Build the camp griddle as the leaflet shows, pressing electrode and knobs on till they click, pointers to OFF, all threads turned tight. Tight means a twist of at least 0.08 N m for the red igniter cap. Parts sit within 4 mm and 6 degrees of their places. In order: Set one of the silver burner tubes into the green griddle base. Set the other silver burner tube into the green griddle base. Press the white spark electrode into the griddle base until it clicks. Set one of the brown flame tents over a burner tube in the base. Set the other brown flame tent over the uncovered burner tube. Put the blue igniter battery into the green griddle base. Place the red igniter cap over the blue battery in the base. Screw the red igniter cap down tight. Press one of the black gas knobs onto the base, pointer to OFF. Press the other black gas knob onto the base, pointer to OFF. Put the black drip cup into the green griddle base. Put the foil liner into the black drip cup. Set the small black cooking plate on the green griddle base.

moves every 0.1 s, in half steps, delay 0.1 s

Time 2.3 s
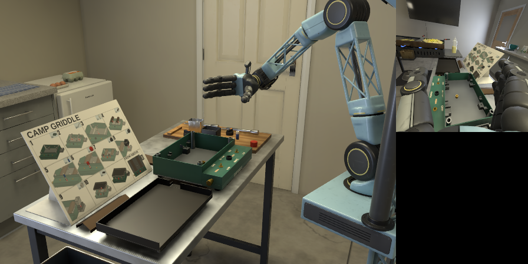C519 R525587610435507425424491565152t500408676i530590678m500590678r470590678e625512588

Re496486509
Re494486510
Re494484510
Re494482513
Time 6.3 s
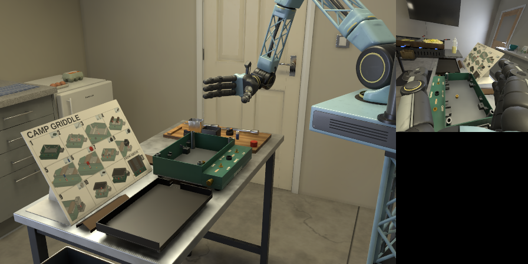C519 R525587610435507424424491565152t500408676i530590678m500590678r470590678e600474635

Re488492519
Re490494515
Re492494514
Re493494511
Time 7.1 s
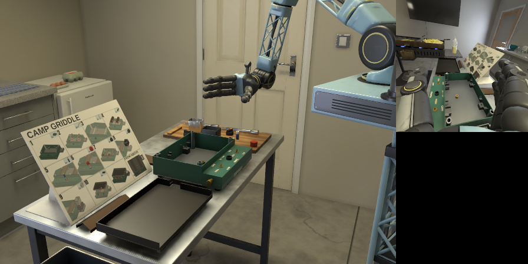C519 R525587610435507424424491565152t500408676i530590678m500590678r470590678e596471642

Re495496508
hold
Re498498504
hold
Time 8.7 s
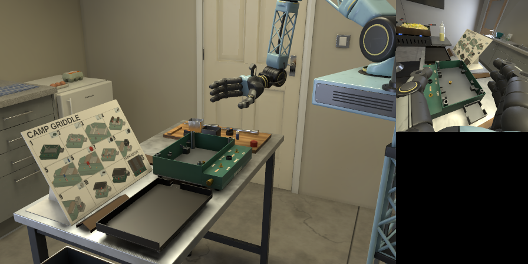C519 R528594619421522442439487578134t500420676i530577678m500577678r470577678e599466644

R522522557513534476500t500506500i500489500m500489500r500489500e509458476
R523522558511536472500t500506500i500489500m500489500r500489500
R525524562508536470500t500507500i500489500m500489500r500489500
R525524565505536469500t500508499i500489500m500489500r500489500
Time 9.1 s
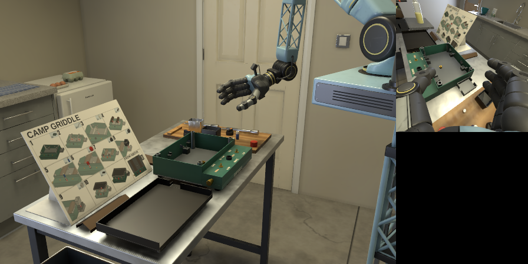C519 R534600632416541466458490590113t500427676i530563678m500563678r470563678e602458640

R524526567503536466500t500509499i500489500m500489500r500489500
R523524570501538462500t500510499i500488500m500488500r500488500
R523526570499538459500t500510500i500488500m500488500r500488500
R521528571496538458500t500510500i500488500m500488500r500488500
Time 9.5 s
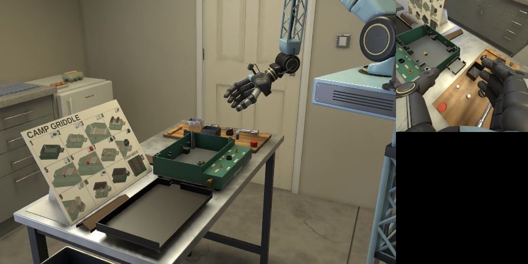C519 R539606647422562488483497598090t500437676i530550678m500550678r470550678e602451634

R520528569495538456500t500511500i500488500m500488500r500488500
R517528564495534456500t500510500i500488500m500488500r500488500
R515528556495532456500t500510500i500488500m500488500r500488500
R511524549495528461500t500511500i500488500m500488500r500488500e478498483
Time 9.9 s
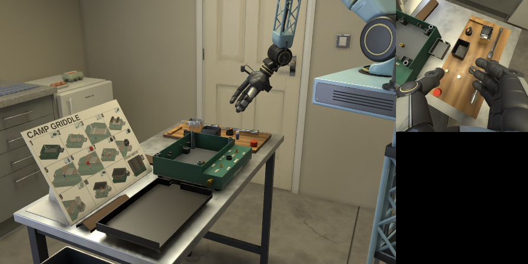C519 R545613661443582501509504600065t500448676i530536678m500536678r470536678e598446627

R507520540496522470500t500512500i500488500m500488500r500488500e468504482
R508518533498518473500t500512500i500495500m500495500r500495500e447510474
R505520527498516473500t500512500i500495500m500495500r500495500e430516465
R502522527495514473500t500512500i500497500m500497500r500497500e418526460
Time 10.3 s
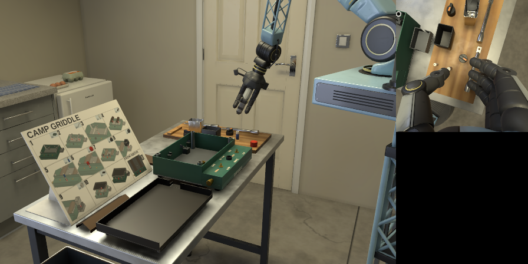C519 R548618670463593506526504596041t500460676i530525678m500525678r470525678e591447623

R505526527495514473500t500512500e409538457
R505528527495514473500t500501500e409544457
R504530523495514473500t500510497i500493498m500493498r500493498e410554458
R504536523494514471500t500502500i500499500m500499500r500499500e405568459
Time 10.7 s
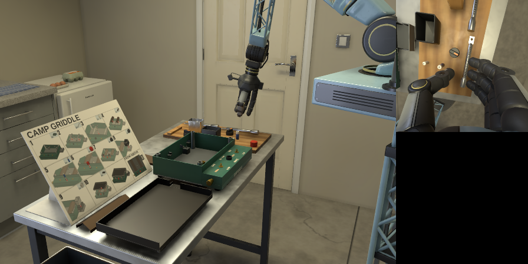C519 R549623675482598504537503593029t500470676i530522678m500522678r470522678e573454615

R504542523494512471500t500504500i500501500m500501500r500501500e407580462
R504534514497508479500t500500501i500502501m500502501r500502501e432566473
R501522506498504489500t500511496i500495498m500495498r500495498
R504508502500502496500t500500501i500501500m500501500r500501500
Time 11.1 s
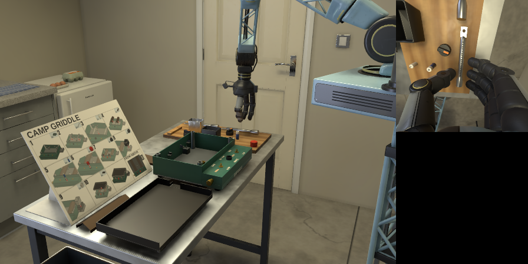C519 R550631679499600500544500590024t500474675i530521678m500521678r470521678e556469609

Rt500502500i500499500m500499500r500499500
Rt500497502i500504501m500504501r500504501
R499500498
hold
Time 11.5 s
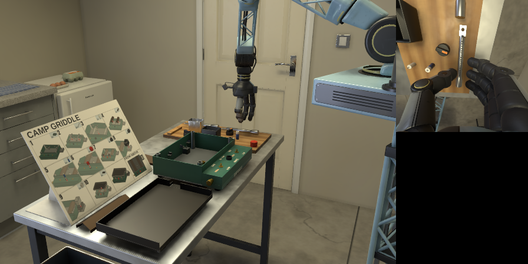C519 R550631679500600500544500590021t500476675i530521678m500521678r470521678e554471608

R499508498
R499518494500502500500
R499532494500504500500
R499544494500504500500
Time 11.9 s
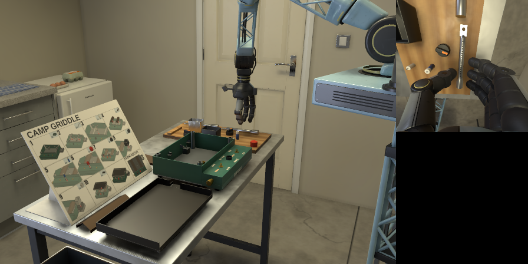C519 R550634678500600500545500589023t500476676i530522678m500522678r470522678e554472608

R500548496
R500542500
R500528500
R500516500
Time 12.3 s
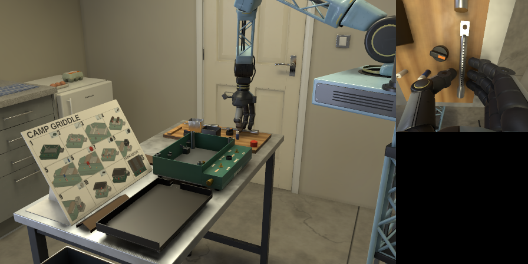C519 R550644678500600500546500589023t500476676i530522678m500522678r470522678e552478612

hold
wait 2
Rt500503500i500497500m500497500r500497500
Rt500505500i500496500m500496500r500496500
Ri500496500m500496500r500496500
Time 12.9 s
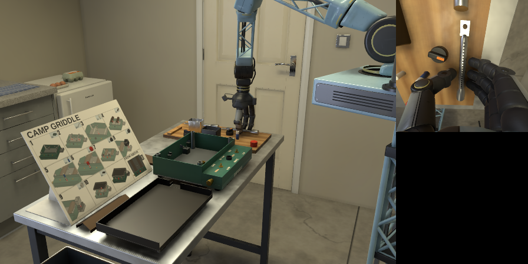C519 R550645678500600500547500589023t500476676i530522678m500522678r470522678e552479613

Rt500505500i500496500m500496500r500496500
Rt500501500i500499500m500499500r500499500
Rt500505498i500497499m500497499r500497499
Rt500510496i500495498m500495498r500495498
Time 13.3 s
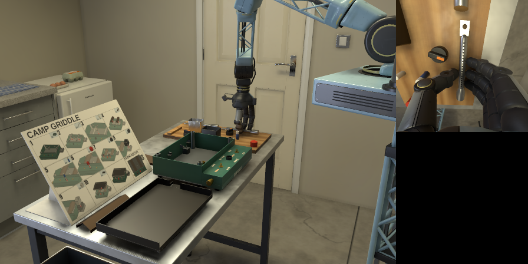C519 R550645678500600500546500589014t500481676i530518678m500518678r470518678e552479613

Rt500514495i500493498m500493498r500493498
R500496500t500512495
R500488500i500493498m500493498r500493498
R497474495t500511496
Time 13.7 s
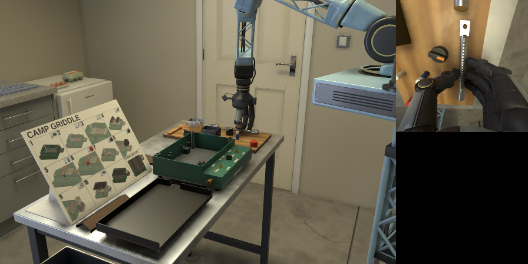C519 R550644678500600500546500589009t500484675i530516678m500516678r470516678e552479613

R491456485
R480444463
R468440438e488448430
R452446417500500500500e485450416
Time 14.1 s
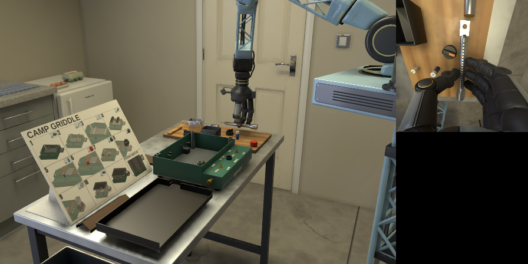C519 R547635672500600500547500589009t500484675i530516678m500516678r470516678e553472607

R444454403e483454410
R442464395500500500500e484460407
R440470392e484468407
R439478390500498500500e484474407
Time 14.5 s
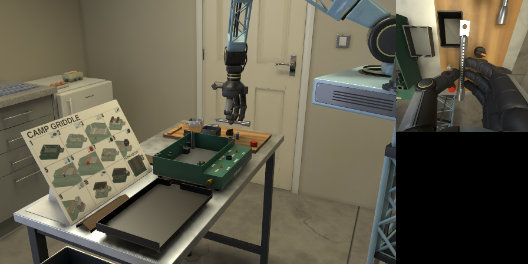C519 R535625652499600501547500588009t500484675i530516678m500516678r470516678e549462589

R437482391501498502500e487478408
R439486390e489484411
R439488390e491490410
R439492394e491496415
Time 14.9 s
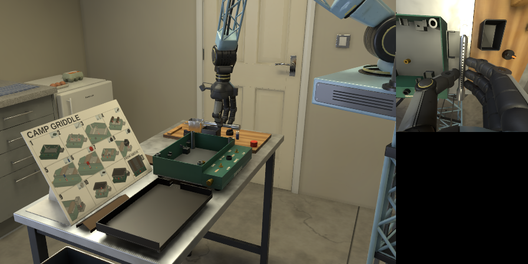C519 R521622628498600502546499589009t500484675i530516678m500516678r470516678e546457569

R442500399499498503500e492502421
R450508413e490508436
R464518433e488514456
R477520458e488514477
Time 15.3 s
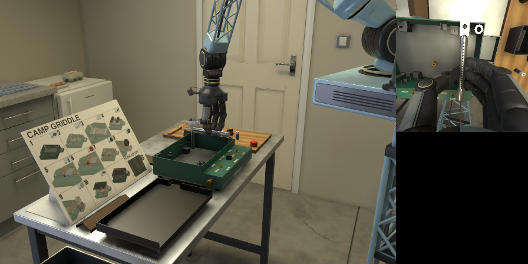C519 R509622608497600502545500589009t500484675i530516678m500516678r470516678e544457551

R488518479e491512493
R496510493e497506502
Re500502504
hold
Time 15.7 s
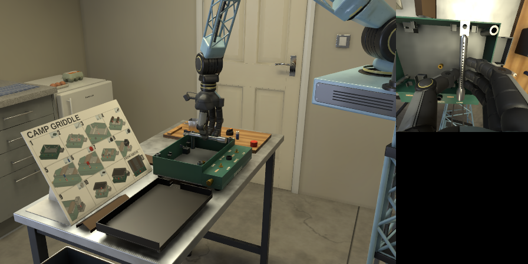C519 R506626604497600502545500589009t500484675i530516678m500516678r470516678e542460548

R501500502
hold
R502502499
R502506499
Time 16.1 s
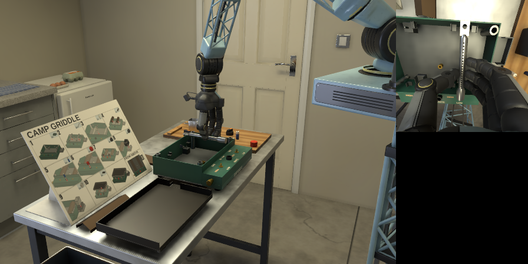C519 R506626604497600501545500589009t500484675i530516678m500516678r470516678e542460549

R503518498
R503534501
R501542502
R500546500
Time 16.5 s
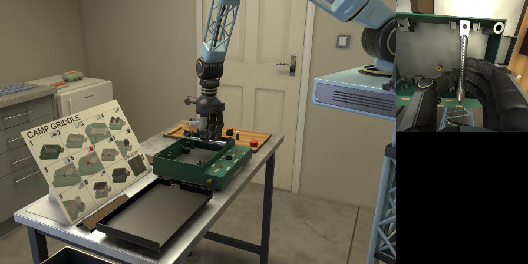C519 R507631604497600501545500589009t500484675i530516678m500516678r470516678e540462550

R502542499
R502534499
R502522499
R500512500
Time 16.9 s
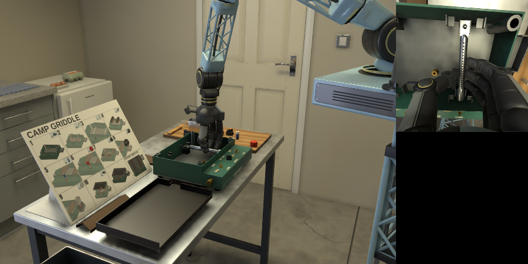C519 R507640603497600501545500589009t500484675i530516678m500516678r470516678e537468554

R500506500
hold
hold
hold
R500500500502500499500t500506498i500496499m500496499r500496499
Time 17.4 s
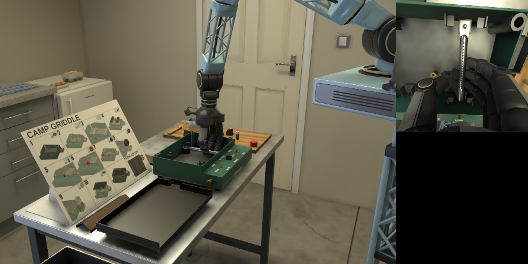C519 R507641603497600501545500589009t500484675i530516677m500516678r470516678e536470555

R500498500t500500501i500499500m500499500r500499500
Rt500499500i500501500m500501500r500501500
R501498502
Rt500499499i500502500m500502500r500501500
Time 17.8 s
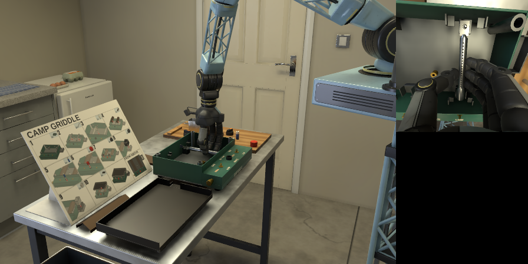C519 R507641603498600502545499589012t500482676i530517678m500517678r470517678e536470554

R500498500r500502500
R500492500t500496500i500504500m500504500r500504500
R500484500i500503500m500503500
R503476501t500496500
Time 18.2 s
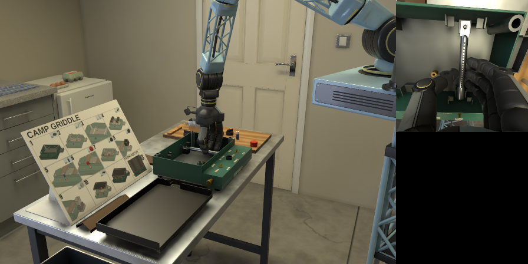C519 R507640603498600502545499589016t500480675i530519678m500519678r470519678e536469554

R502468499i500502500
R500468500t500498500m500501500
R500474500
R500486500
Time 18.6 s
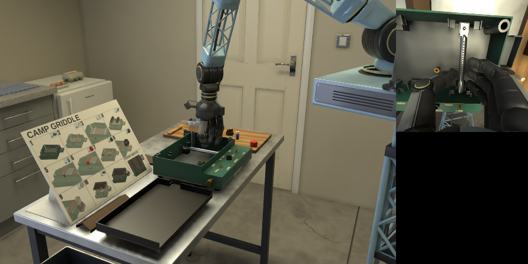C519 R507633603497600502545499589021t500477675i530521678m500521678r470521678e539465552

hold
hold
R499490503
R499478503
R502464503503500505500
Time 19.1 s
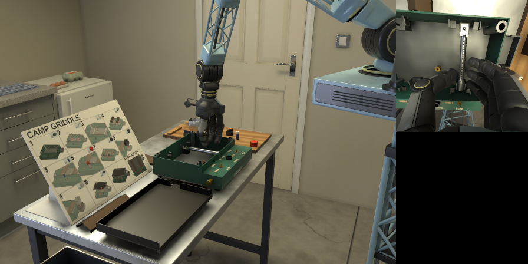C519 R507632603498600502545499589021t500477675i530522678m500521678r470521678e540463551

R504460507506500510500t500497500i500502500m500502500r500503500e528458500
R503470510506500510500t500496500i500503500m500504500r500504500
R501486509505500509500i500503500
R500496507504500507500
